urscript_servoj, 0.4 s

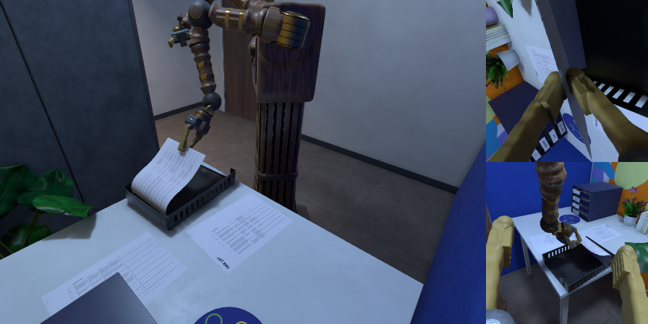R joints 126 29 19 92 48 -79 58, 461 -107 1237, -22 97 -7, 95 20 -22, 100. L joints 104 -20 -15 120 38 44 125, 422 357 928, 50 56 -66, -44 -50 -75, 1. Torso joints 538. Camera 242 1191 1386, -4 -85 -53, -100 4 1
servoj([2.1974, 0.5008, 0.3295, 1.6060, 0.8395, -1.3732, 1.0104]) # right
rq_move(0) # right
servoj([1.8117, -0.3520, -0.2531, 2.0872, 0.6622, 0.7742, 2.1743]) # left
rq_move(251) # left
set_torso([0.538])

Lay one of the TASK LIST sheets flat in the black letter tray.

servoj([1.4895, -0.2833, -0.0244, 1.8924, 0.9281, 1.1743, 1.9846]) # left
rq_move(255) # left
